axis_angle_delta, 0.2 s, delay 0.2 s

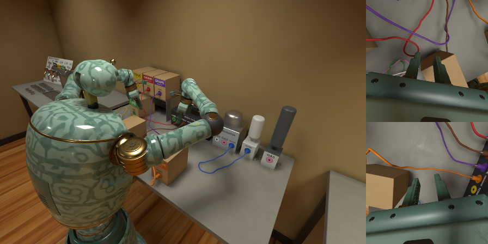R 534 -102 214, -10 22 -97, 91 41 0, 32. L 503 182 220, 25 -22 -94, -65 -76 1, 28. Base. Camera -181 -631 732, 70 49 -51, 59 -80 4

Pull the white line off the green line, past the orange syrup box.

right position: -0.1 0.1 0.0; rotation: -0.92 -0.38 0.04 0.1
left position: -0.1 0.1 0.0; rotation: -0.92 -0.40 -0.01 0.1
base: -1.4 6.8 -0.2
